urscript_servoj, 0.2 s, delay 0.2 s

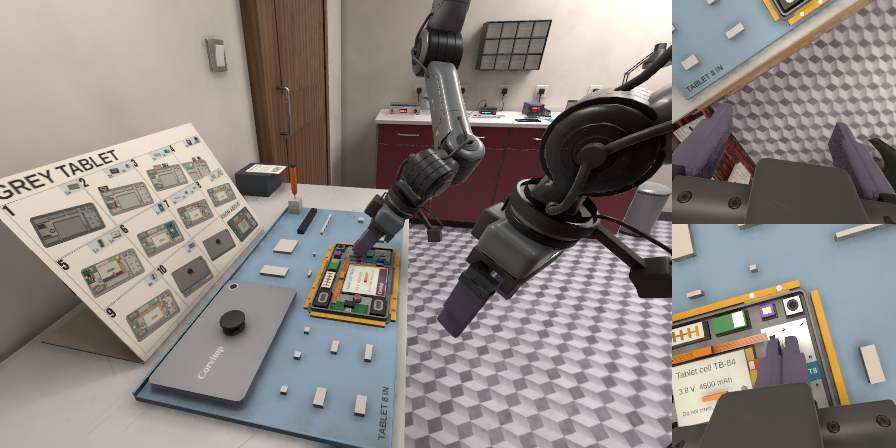R joints 10 16 -99 75 56 -60 62, 249 -59 38, 55 -12 -83, -22 -98 0, 4. L joints -57 20 -3 122 -24 -46 -12, 109 214 138, 18 -21 -96, -77 -64 0, 94. Torso joints 727. Base. Camera 254 511 395, 7 -88 -47, -100 -8 -1
servoj([0.1668, 0.2715, -1.7358, 1.3174, 0.9721, -1.0424, 1.0840]) # right
rq_move(243) # right
servoj([-0.9977, 0.3409, -0.0548, 2.1264, -0.4119, -0.8070, -0.2035]) # left
rq_move(1) # left
set_torso([0.727])
set_base([0.000, 0.000, 0.0000])

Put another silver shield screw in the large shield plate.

servoj([0.1634, 0.2720, -1.7344, 1.3132, 0.9682, -1.0350, 1.0893]) # right
rq_move(241) # right
set_base([0.000, 0.000, -0.0001])
